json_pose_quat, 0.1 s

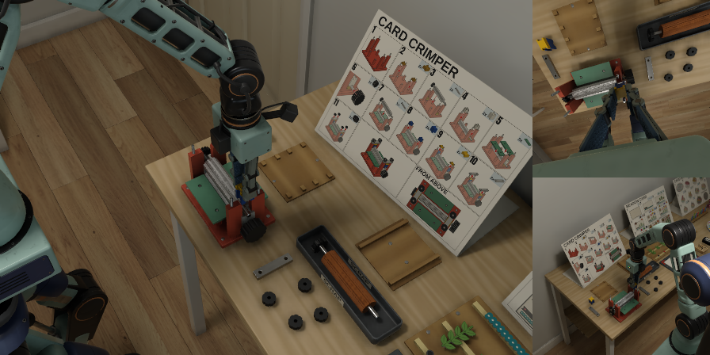R 445 -134 153, 1 0 -100, -4 -100 0, 20. Base. Camera 63 -766 1104, 35 51 -78, 83 -56 1
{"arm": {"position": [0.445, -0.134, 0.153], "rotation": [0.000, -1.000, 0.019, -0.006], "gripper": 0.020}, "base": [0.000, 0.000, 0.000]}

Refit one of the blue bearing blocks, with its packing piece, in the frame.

{"arm": {"position": [0.445, -0.134, 0.147], "gripper": 0.000}}
